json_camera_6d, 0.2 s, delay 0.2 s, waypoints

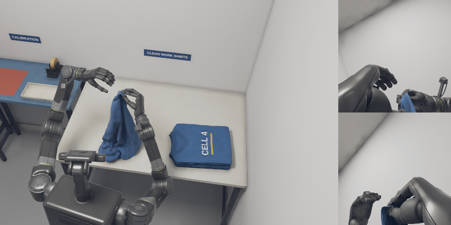R -219 -94 1602, -83 -54 13, 53 -84 -14, 0, tips 15 40 125, 22 51 126, 5 51 126, -13 47 122, -28 49 110. L -293 -122 1591, 80 58 14, -45 44 78, 56, tips 15 -11 124, 21 -82 125, 4 -82 125, -12 -83 122, -27 -85 109. Base. Camera 2444, 4 -65 -76
{"right": {"position": [-0.219, -0.094, 1.602], "rotation": [-0.184, 0.053, -0.981, 0.527, -0.837, -0.144], "gripper": 0.000, "thumb": [0.015, 0.040, 0.125], "index": [0.022, 0.051, 0.126], "middle": [0.005, 0.051, 0.126], "ring": [-0.013, 0.047, 0.122], "little": [-0.028, 0.049, 0.110]}, "left": {"position": [-0.293, -0.122, 1.591], "rotation": [-0.388, 0.688, -0.613, -0.454, 0.436, 0.777], "gripper": 0.056, "thumb": [0.015, -0.011, 0.124], "index": [0.021, -0.082, 0.125], "middle": [0.004, -0.082, 0.125], "ring": [-0.012, -0.083, 0.122], "little": [-0.027, -0.085, 0.109]}, "base": [0.000, 0.000, 0.000]}

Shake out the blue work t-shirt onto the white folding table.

{"right": {"position": [-0.219, -0.094, 1.602], "rotation": [-0.191, 0.056, -0.980, 0.520, -0.841, -0.150], "gripper": 0.000, "thumb": [0.019, 0.075, 0.109], "index": [0.019, 0.031, 0.117], "middle": [0.005, 0.042, 0.121], "ring": [-0.013, 0.047, 0.122], "little": [-0.028, 0.050, 0.109]}, "left": {"position": [-0.323, -0.136, 1.598], "rotation": [-0.357, 0.699, -0.620, -0.532, 0.394, 0.750], "gripper": 0.061, "thumb": [0.015, -0.009, 0.124], "index": [0.021, -0.084, 0.125], "middle": [0.004, -0.085, 0.125], "ring": [-0.012, -0.085, 0.122], "little": [-0.027, -0.087, 0.109]}, "base": [0.000, 0.000, 0.000]}
